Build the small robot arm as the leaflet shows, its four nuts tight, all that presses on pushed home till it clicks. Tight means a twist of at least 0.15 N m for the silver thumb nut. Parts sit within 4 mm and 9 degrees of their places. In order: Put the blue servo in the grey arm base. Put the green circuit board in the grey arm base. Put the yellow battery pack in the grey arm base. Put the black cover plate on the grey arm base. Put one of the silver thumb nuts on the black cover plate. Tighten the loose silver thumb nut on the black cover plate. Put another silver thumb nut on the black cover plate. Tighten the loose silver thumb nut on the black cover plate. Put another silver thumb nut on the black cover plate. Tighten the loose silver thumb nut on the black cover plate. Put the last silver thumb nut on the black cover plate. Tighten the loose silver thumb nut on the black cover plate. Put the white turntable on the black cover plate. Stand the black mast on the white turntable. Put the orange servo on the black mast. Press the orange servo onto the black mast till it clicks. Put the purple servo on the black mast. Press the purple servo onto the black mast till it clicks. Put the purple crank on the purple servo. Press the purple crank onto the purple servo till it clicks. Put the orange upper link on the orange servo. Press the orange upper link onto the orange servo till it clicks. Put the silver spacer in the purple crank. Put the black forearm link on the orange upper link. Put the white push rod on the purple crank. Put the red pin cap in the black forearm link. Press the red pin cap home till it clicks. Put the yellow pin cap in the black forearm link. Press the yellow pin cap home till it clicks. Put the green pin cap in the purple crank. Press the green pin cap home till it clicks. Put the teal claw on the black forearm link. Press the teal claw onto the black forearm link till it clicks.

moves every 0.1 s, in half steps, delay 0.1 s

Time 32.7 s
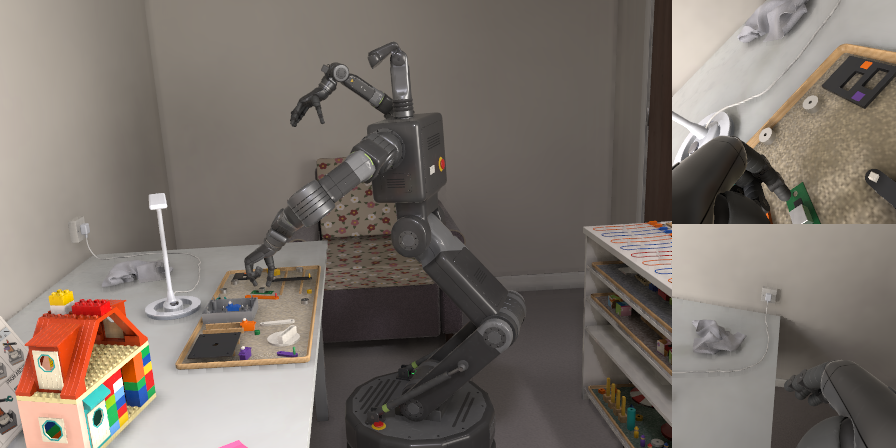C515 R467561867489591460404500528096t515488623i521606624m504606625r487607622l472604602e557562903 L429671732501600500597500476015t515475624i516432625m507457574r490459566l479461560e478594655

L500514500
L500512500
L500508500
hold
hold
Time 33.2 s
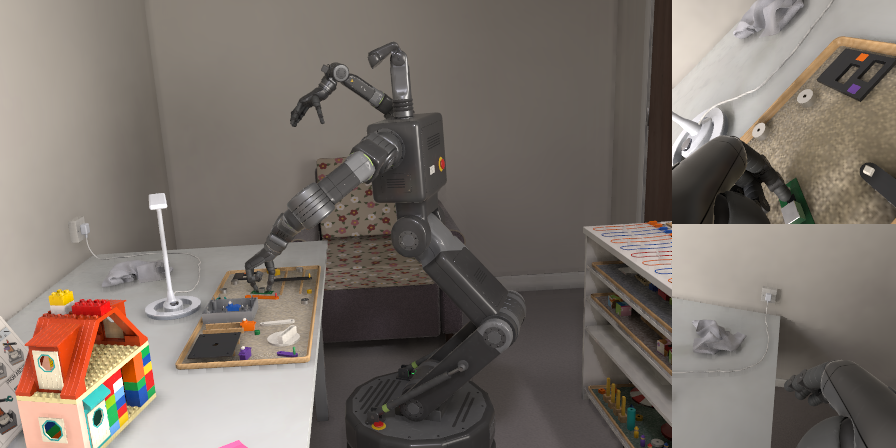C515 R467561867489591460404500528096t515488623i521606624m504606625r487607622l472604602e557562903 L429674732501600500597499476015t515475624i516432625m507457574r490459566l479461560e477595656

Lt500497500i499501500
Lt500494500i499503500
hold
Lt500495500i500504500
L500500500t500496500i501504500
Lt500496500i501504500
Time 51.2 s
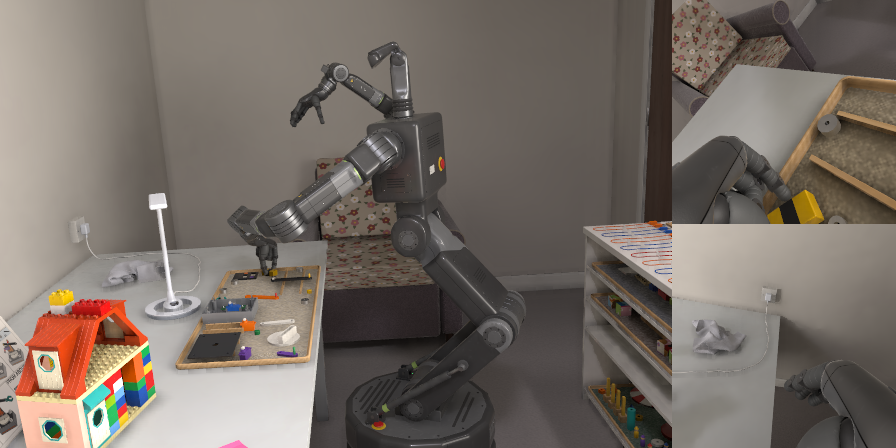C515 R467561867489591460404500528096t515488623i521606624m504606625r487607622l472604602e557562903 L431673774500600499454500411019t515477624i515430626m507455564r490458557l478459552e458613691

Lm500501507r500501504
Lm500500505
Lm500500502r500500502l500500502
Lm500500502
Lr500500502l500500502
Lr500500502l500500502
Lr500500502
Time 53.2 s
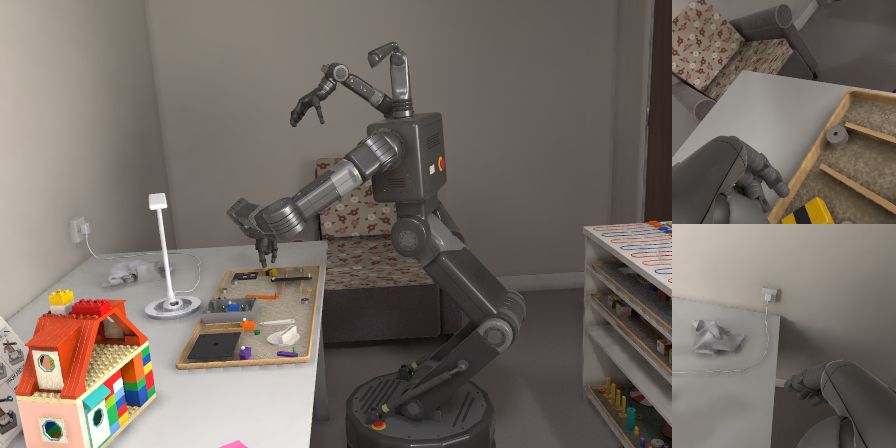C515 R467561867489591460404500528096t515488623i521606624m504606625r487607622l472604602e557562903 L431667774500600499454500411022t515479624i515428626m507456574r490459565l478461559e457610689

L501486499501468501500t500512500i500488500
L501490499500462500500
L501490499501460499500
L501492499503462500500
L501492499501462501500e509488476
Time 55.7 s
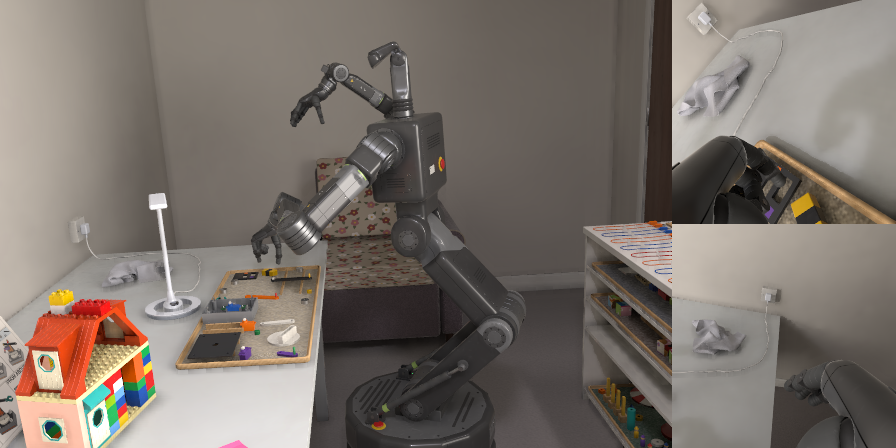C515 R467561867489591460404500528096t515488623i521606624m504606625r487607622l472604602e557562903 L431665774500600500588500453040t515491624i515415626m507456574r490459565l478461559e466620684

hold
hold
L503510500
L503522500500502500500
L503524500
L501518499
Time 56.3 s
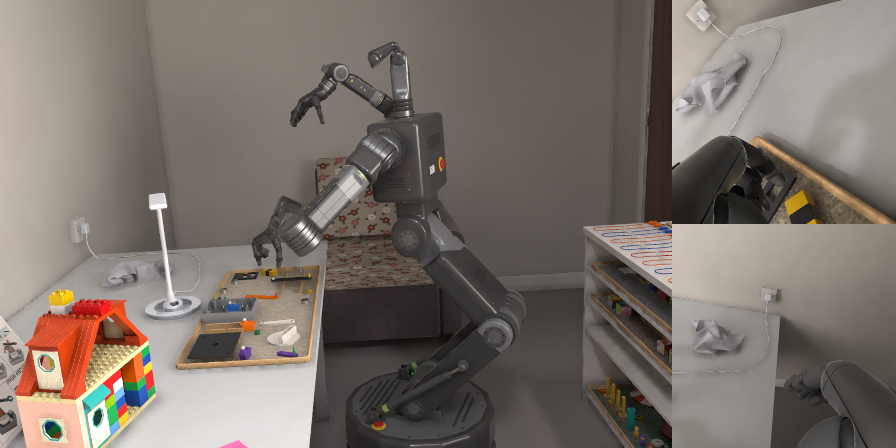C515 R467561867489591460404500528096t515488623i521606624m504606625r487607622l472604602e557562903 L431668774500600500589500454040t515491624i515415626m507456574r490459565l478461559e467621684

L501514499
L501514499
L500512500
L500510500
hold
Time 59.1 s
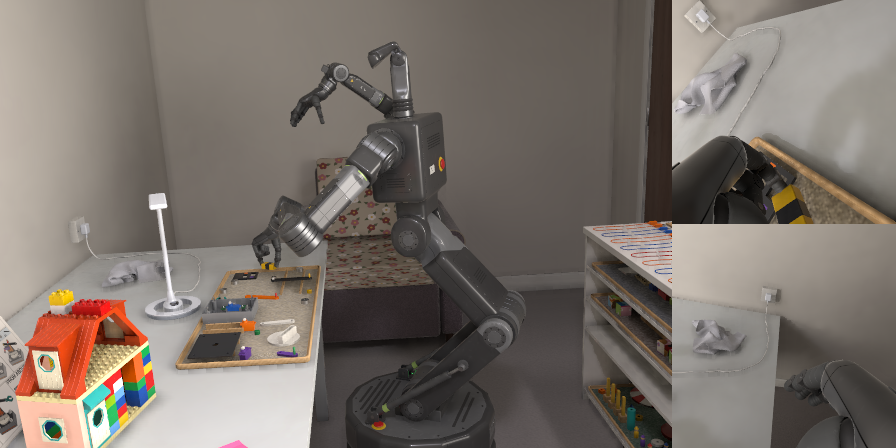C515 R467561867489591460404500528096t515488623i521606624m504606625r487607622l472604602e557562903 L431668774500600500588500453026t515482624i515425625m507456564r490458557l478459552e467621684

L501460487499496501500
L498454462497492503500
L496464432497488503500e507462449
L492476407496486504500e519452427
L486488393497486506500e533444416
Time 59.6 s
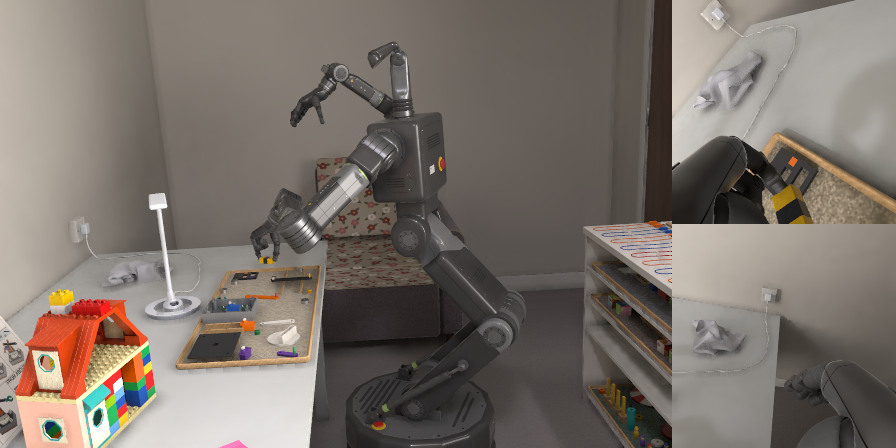C515 R467561867489591460404500528096t515488623i521606624m504606625r487607622l472604602e557562903 L430660767498600498591501458027t515482624i515425625m507455562r490457556l478458551e467617679

L482498386500484506500e543438414
L477498385502484507500e545430418
L476498386502484507500
L473496389502484507500
L472496388502484504500
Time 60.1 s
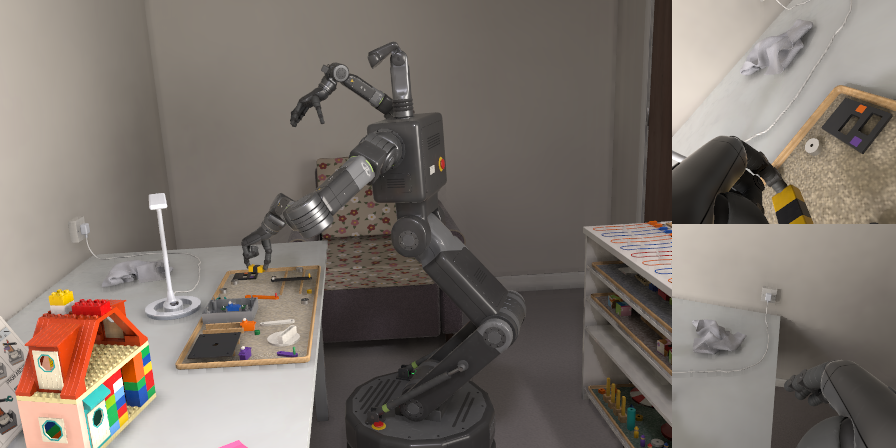C515 R467561867489591460404500528096t515488623i521606624m504606625r487607622l472604602e557562903 L425659739493600498595506471027t515482624i515425625m507455562r490457556l478458551e477600658

L470494389503484506500
L472492390504486504500
L472490388504486504500
L475490387504484501500
L476492389504484498500
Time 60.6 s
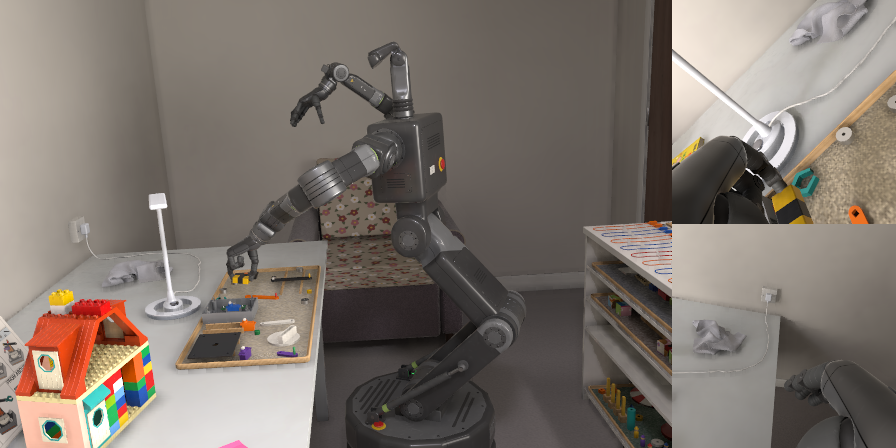C515 R467560867489591460404500528096t515488623i521606624m504606625r487607622l472604602e557562903 L417658710489599499598511484027t515482624i515425625m507455562r490457556l478458551e487578647

L480498387504486496500
L485508391504488493500
L491526411504492490500
L494542434504494487500
L498548465501496490500
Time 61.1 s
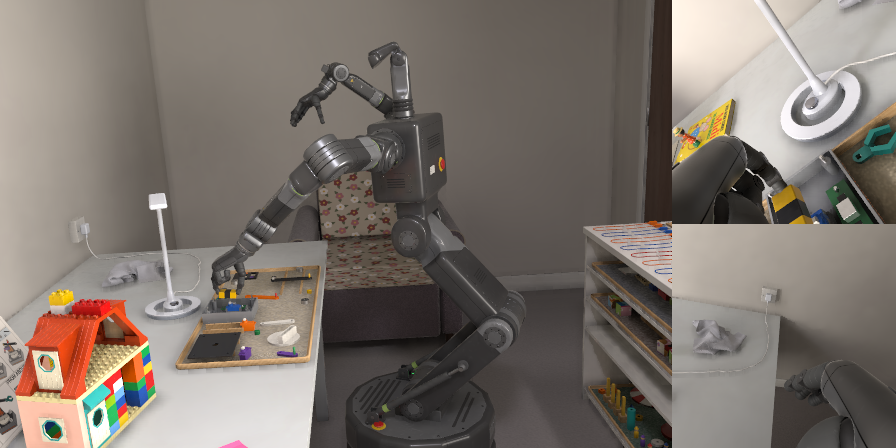C515 R468560867489591460404500528096t515488623i521606624m504606625r487607622l472604602e557562903 L412659683494600502600507496027t515482624i515425625m507455562r490457556l478458551e491564646

L500540489498498493500
L501522501
hold
hold
hold
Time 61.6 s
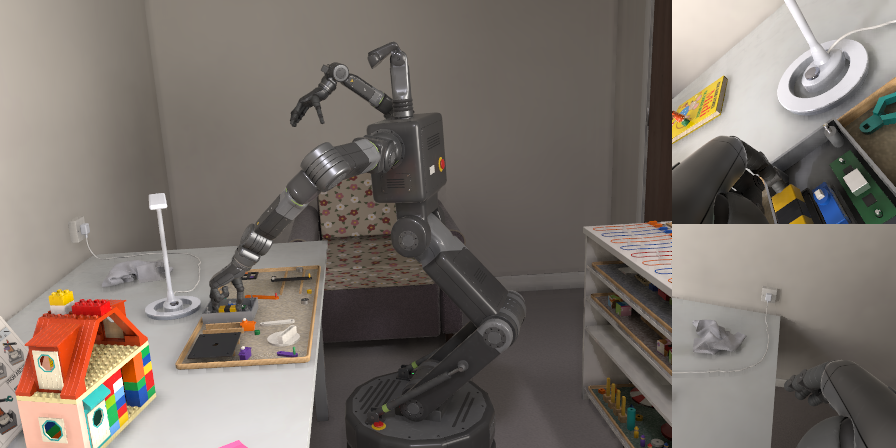C515 R467561867489591460404500528096t515488623i521606624m504606625r487607622l472604602e557562903 L412668678499600503600501497027t515482624i515425625m507455562r490457556l478458551e489569646

hold
hold
L499498504
hold
L500498503
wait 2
L501502501501502501500
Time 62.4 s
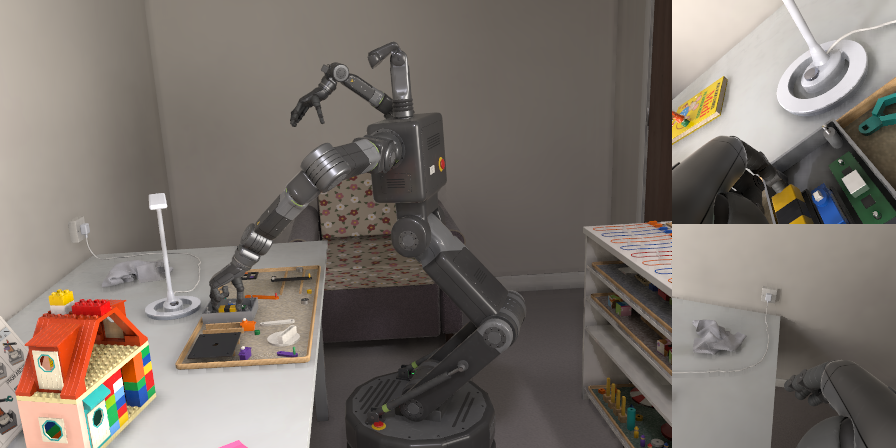C515 R467560867489591460404500528096t515488623i521606624m504606625r487607622l472604602e557562903 L412668678499600503600501497027t515482624i515425625m507455562r490457556l478458551e489570646

L501508501503502500500
L503510500
L503508500503500500500
L503504500
hold
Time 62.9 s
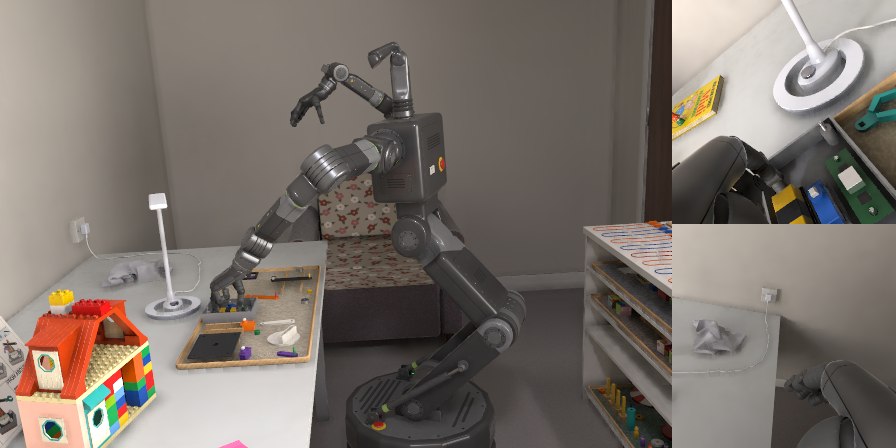C515 R467560867489591460404500528096t515488623i521606624m504606625r487607622l472604602e557562903 L412670679499600504600501496027t515482624i515425625m507455562r490457556l478458551e489571646

hold
hold
L499498501497500500500
L497498503494500500500
L499498504494500500500
L500500503
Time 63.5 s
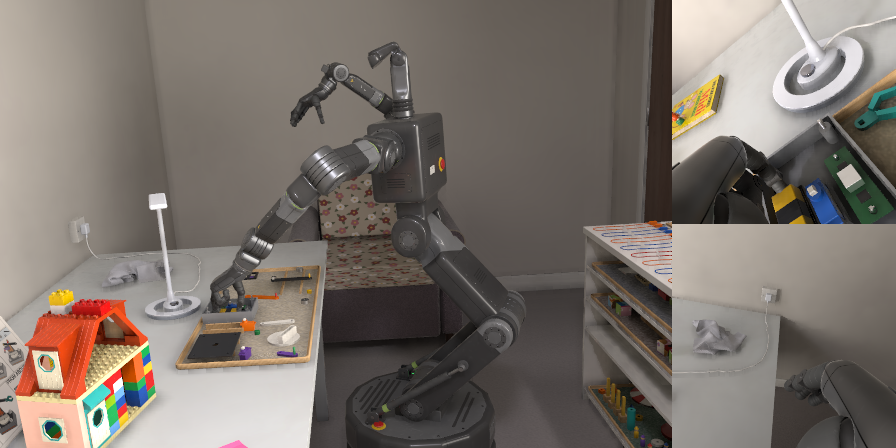C515 R467560867489591460404500528096t515488623i521606624m504606625r487607622l472604602e557562903 L412670678499600503600501496027t515482624i515425625m507455562r490457556l478458551e489571646

L501502501
L501502501
L501502501
L500502500
L501502501
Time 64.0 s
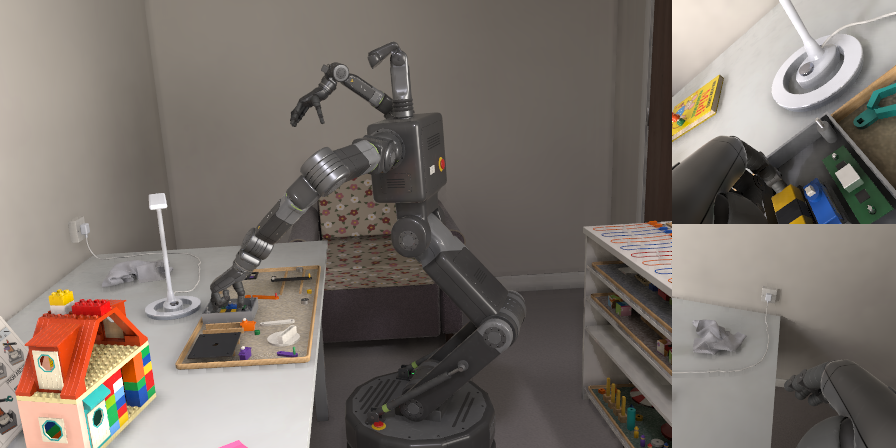C515 R467560867489591460404500528096t515488623i521606624m504606625r487607622l472604602e557562903 L412671679499600502600501496027t515482624i515425625m507455562r490457556l478458551e488572646

L499502501
hold
hold
L501498501t501471492
hold
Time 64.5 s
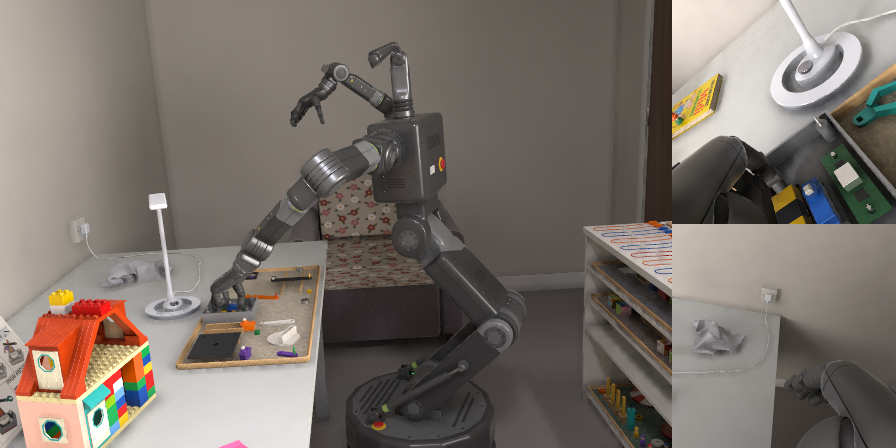C515 R467560867489591460404500528096t515488623i521606624m504606625r487607622l472604602e556562903 L412672679499600502600501496027t515482624i515425625m507455562r490457556l478458551e488573646

hold
Lt501478495i503522495
Lt501492499i501508499
Lt500501500i500499500
Lt500501500i500499500
Lt500502500i500499500
Lt500502500i500498500
Lt500506500i500495500m500501502r500501501l500501501
Lt501505500m500501506r501503503l500500503
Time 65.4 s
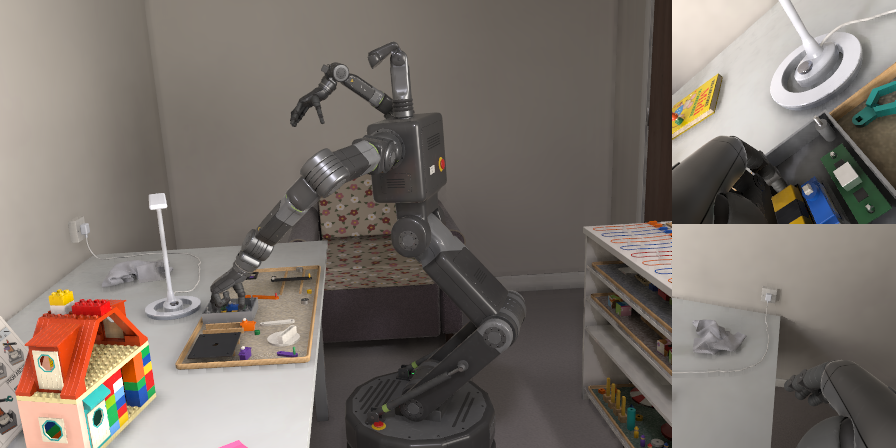C515 R467560867489591460404500528096t515488623i521606624m504606625r487607622l472604602e557562903 L412672679499600502600501496031t514485624i514422625m507455562r490457556l478458551e488573646

Lt501502500i500498500m500500507r500502506l500501504
Lm500500506l501502505
Li501500500m500500506r500500503
Lr500500502
Lr500500502l500500502
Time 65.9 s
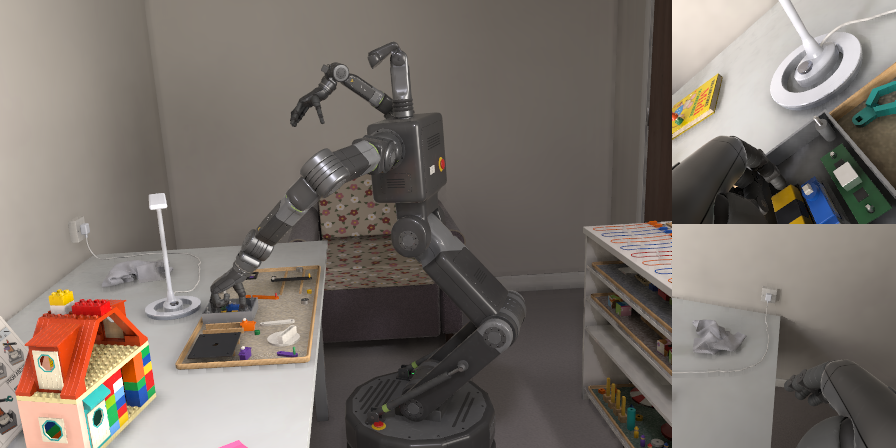C515 R467560867489591460404500528096t515488623i521606624m504606625r487607622l472604602e557562903 L412672679499600502600501496036t515488624i515418625m507456571r490460562l478460557e488573646

Lr500500502
Lr500500502
Lr500500502
L500490500m499500501l501501501
L500478500
L500468500
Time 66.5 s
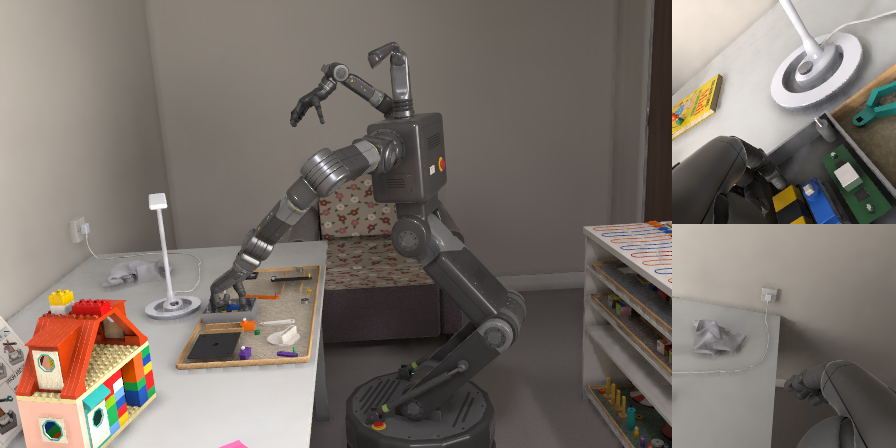C515 R467560867489591460404500528096t515488623i521606624m504606625r487607622l472604602e557562903 L412671679499600502600501496036t515488624i515418625m506456574r490460566l479461559e488573646

L501464501
L501462501
L500462503
L500470503
hold
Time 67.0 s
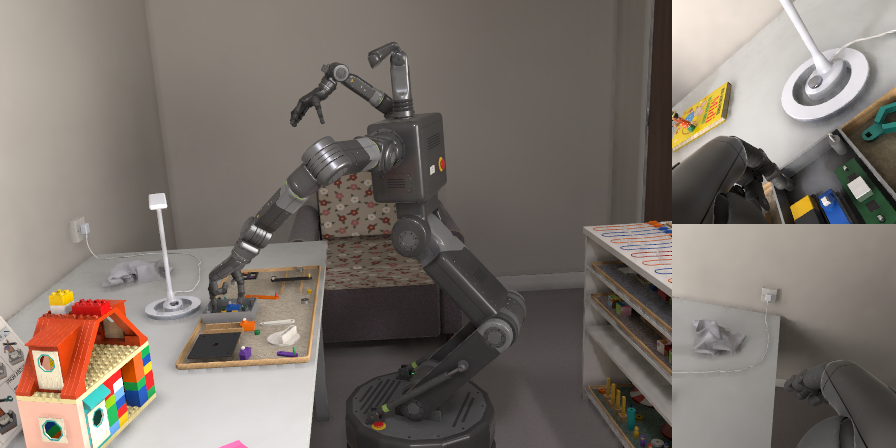C515 R467560867489591460404500528096t515488623i521606624m504606625r487607622l472604602e557562903 L412662679499600502600501496036t515488624i515418625m506456574r490460566l479461560e490566646

hold
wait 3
Lt500502501i499497501
Lt500510501i499489501
Lt501518500i500482499
Lt501520498i501482497
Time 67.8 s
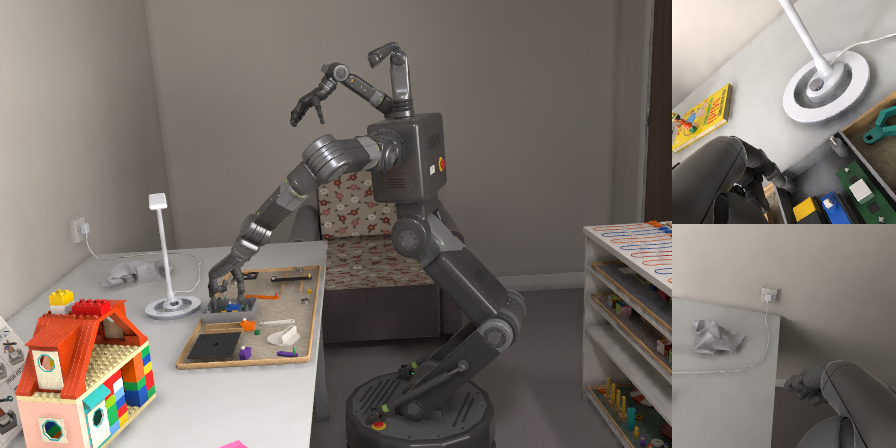C515 R467560867489591460404500528096t515488623i521606624m504606625r487607622l472604602e557562903 L412662679499600502600501496042t514492625i514413626m506456574r490460566l479461560e490564646

Li501488498
hold
hold
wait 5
L500496497t500498501i500502501
L493492485498500496500t500489501i500511501
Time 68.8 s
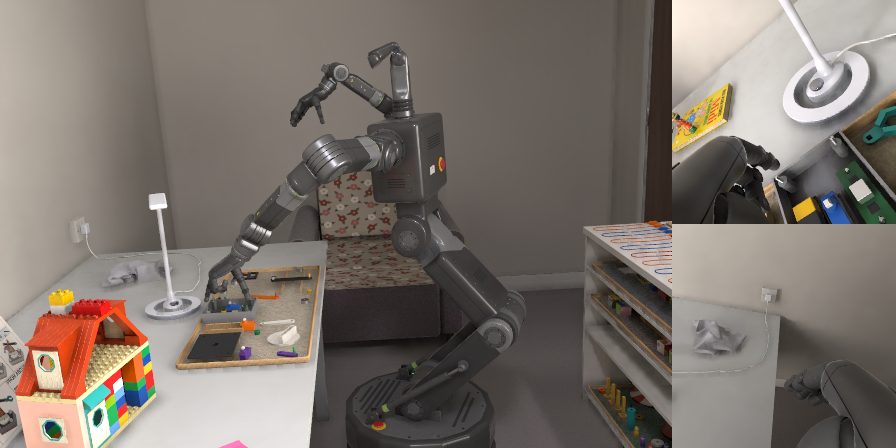C515 R467560867489591460404500528096t515488623i521606624m504606625r487607622l472604602e557562903 L412662679499600502600501496071t515512623i515395624m506456574r490460566l479461560e490564646

L484484468497500492500t500485501i500516499
L469470454497500489500i500514496e494496503
L459460442496498490500i500510491e494496503
L460468423498498493500e496502502
L471486403t500500497i500504492
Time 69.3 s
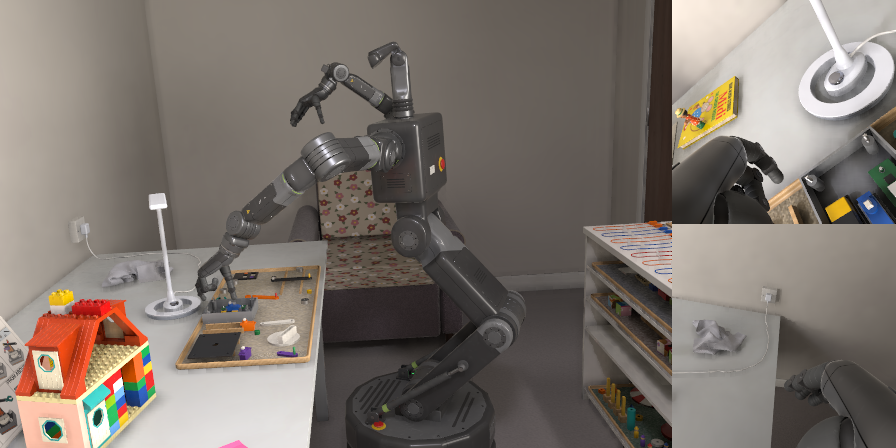C515 R467560867489591460404500528096t515488623i521606624m504606625r487607622l472604602e557562903 L406656670506600500600494497045t516495626i516415620m506456574r490460566l479461560e489563647

L482500394499500501500t500496493
L495510390499500504500t499496492
L503516390499500507500t499497493
L507520394500498508500t500496492
L512530412500498508500t500496500i500504499m500500499
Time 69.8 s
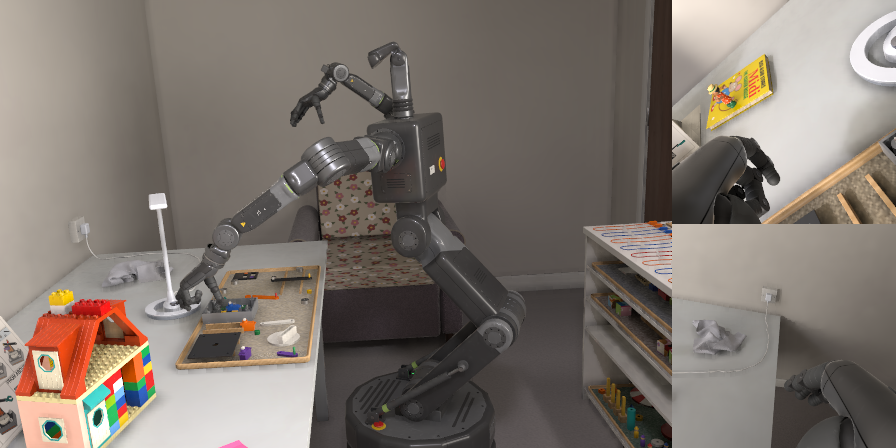C515 R467560867489591460404500528096t515488623i521606624m504606625r487607622l472604602e557562903 L402657643505600500600495498039t515491617i516419612m506456574r490460566l479461560e489567646

L513538432499500507500t500500499i499500500m501500500
L508542463t500499497
L502538486499500504500i500498500
L501522501
L501506501
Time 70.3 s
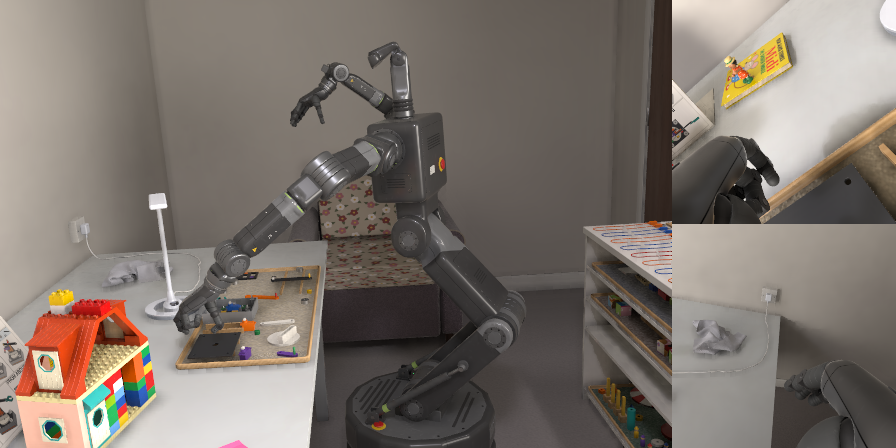C515 R467560867489591460404500528096t515488623i521606624m504606625r487607622l472604602e557562903 L404667628500600500600500498035t515488612i515419612m507456574r490460566l479461560e488575646

hold
hold
hold
L502510504500500497500
L503522506
L502524504
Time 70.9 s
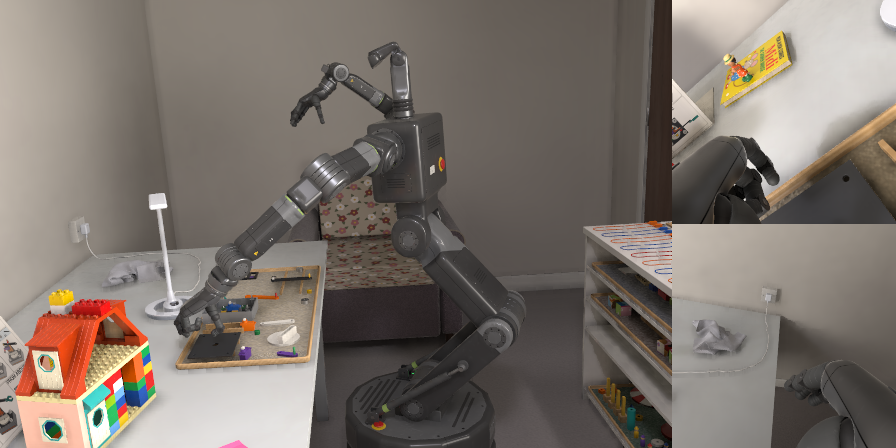C515 R467560867489591460404500528096t515488623i521606624m504606625r487607622l472604602e557562903 L404669628500600500600500499035t515487611i515419612m507456574r490460566l479461560e488576647

L501518501
L501514501
L501512501
L500510503
L500508503
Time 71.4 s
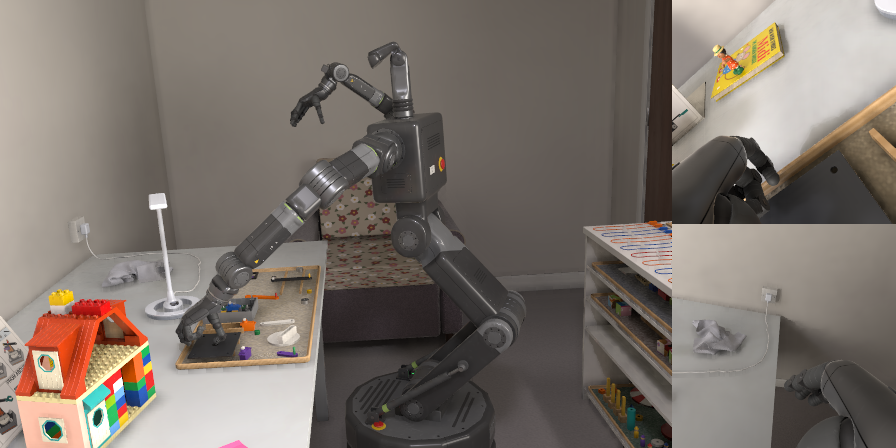C515 R467560867489591460404500528096t515488623i521606624m504606625r487607622l472604602e557562903 L404674628501600500600499499035t515487611i515419612m507456574r490460566l479461560e487580647

L501504501
hold
Lt500501501
hold
Lt499502501
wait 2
Lt501496496i501505496
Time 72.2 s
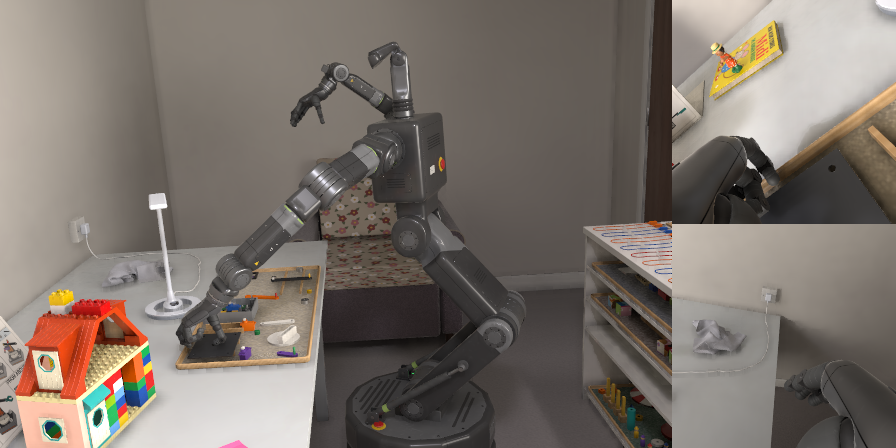C515 R467560867489591460404500528096t515488623i521606624m504606625r487607622l472604602e557562903 L404675628501600500600499499034t515487611i515419612m507456574r490460566l479461560e487581648

hold
Li501504497
Lt500497498i500503499
Lt500495499i500505499
Li500505500
Lt500499500i500501500
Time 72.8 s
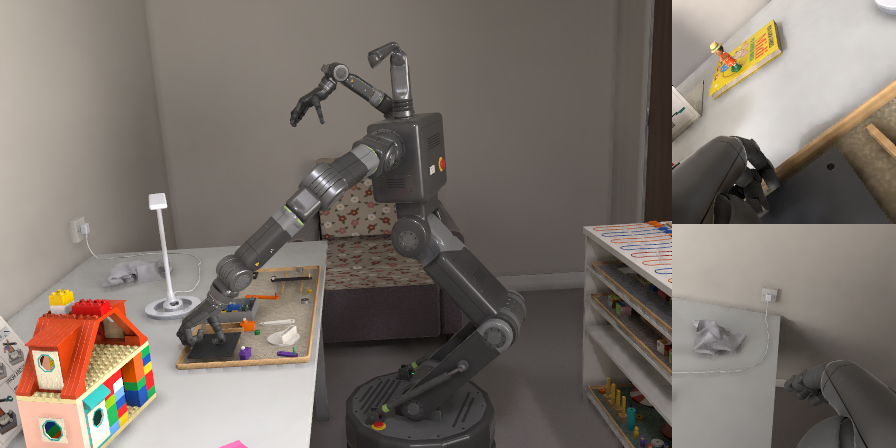C515 R467560867489591460404500528096t515488623i521606624m504606625r487607622l472604602e557562903 L404676628501600500600499499026t516482606i516425608m507456574r490460566l479461560e487582648

Lt500496499i501504498m500500498r500499499l500500499
Lt500493498i501507497m500500497r500500497l500500497
Lt500492498i501508497m500500497l501500497
L499494501i501509497m500500497r500500497
L499490501m500500497r500500497l501499497
L500484500m500500497
L501478501m500500497r500500497l500500498
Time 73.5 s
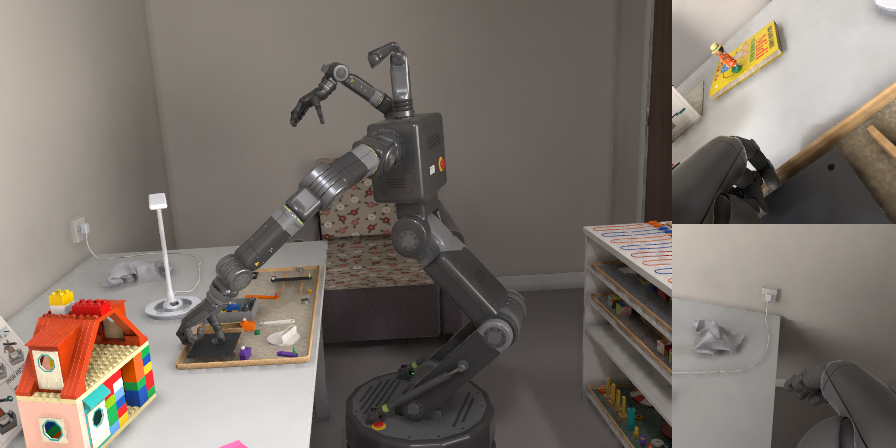C515 R467560867489591460404500528096t515488623i521606624m504606625r487607622l472604602e557562903 L404675628501600500600499499026t516481607i516425608m507456570r490460562l479461556e487581648

L501474501m500500497r500499497l500500498
L500472503
L500478503m500500497r500499498l500499498
L501486501
hold
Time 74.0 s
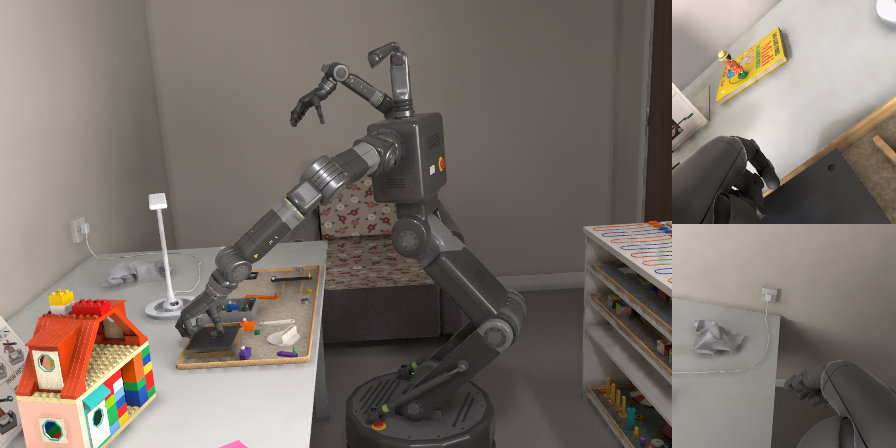C515 R467560867489591460404500528096t515488623i521606624m504606625r487607622l472604602e557562903 L404670628500600500600500499026t516481607i516425608m507456566r490459558l479460553e488577647

Lm500499498r499499499l500499499
hold
L500494503500502500500
L500480503500506500500r500499499
L502464507497512500500
L503452520494524500500
